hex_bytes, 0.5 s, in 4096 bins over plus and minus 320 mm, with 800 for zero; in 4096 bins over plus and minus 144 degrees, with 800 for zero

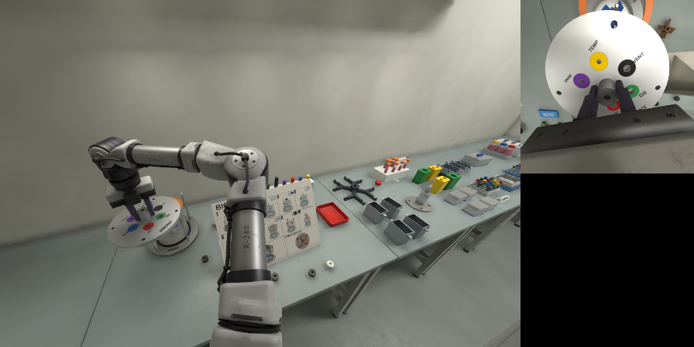R -378 427 396, 1 100 0, 84 -1 54, 31. Base. Camera 698, 0 56 83, 100 0 0

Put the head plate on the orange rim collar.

93987877C7FD800913FF8800800800
